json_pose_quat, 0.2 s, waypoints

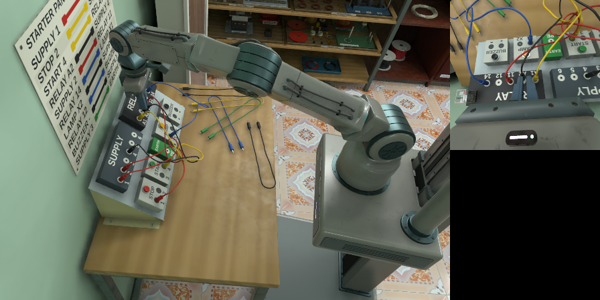R 720 -54 972, -5 -2 -100, -14 99 -1, 6. Base. Camera 366 653 1692, 9 -63 -77, -98 -20 6
{"arm": {"position": [0.720, -0.054, 0.972], "rotation": [0.026, 0.072, -0.997, 0.007], "gripper": 0.006}, "base": [0.000, 0.000, 0.000]}

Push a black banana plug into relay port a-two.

{"arm": {"position": [0.721, -0.057, 0.974], "gripper": 0.021}}
